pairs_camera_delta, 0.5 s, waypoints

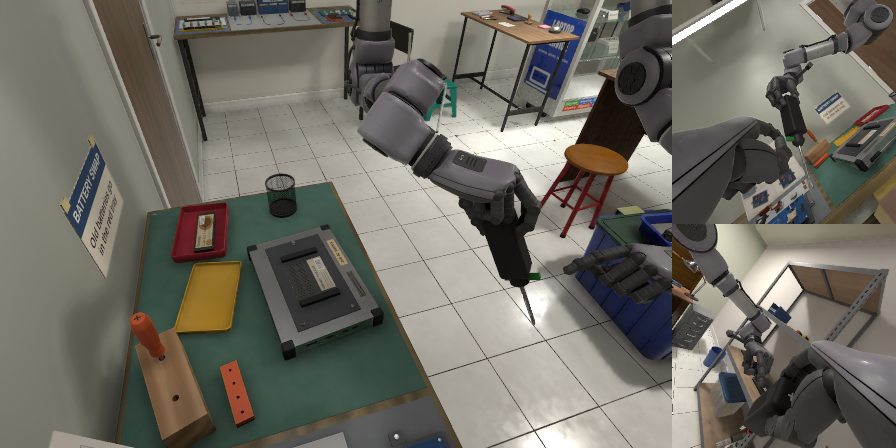R 248 1 546, 44 81 39, 76 -10 -64, 36, tips 15 18 124, 22 68 125, 5 68 125, -12 43 56, -28 40 50. L 398 104 581, -68 60 42, 73 46 51, 0, tips 33 -78 95, 26 -110 121, 5 -40 64, -11 -38 59, -27 -36 55. Base. Camera 688, 0 -75 -66

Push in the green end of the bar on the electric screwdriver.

R: position x=+0 y=-1 z=-1 rotation rx=-0.1 ry=+0.1 rz=-0.1 grip=-15 thumb thumb_x=+5 thumb_y=+43 thumb_z=-16 index index_x=-2 index_y=-21 index_z=-7 middle middle_x=+0 middle_y=-22 middle_z=-10 ring ring_x=+0 ring_y=+0 ring_z=+0 little little_x=+0 little_y=+0 little_z=+0 | L: position x=-33 y=+8 z=-6 thumb thumb_x=+0 thumb_y=+0 thumb_z=+0 index index_x=+0 index_y=-1 index_z=+0 middle middle_x=+0 middle_y=+0 middle_z=+0 ring ring_x=+0 ring_y=+0 ring_z=+0 little little_x=+0 little_y=+0 little_z=+0
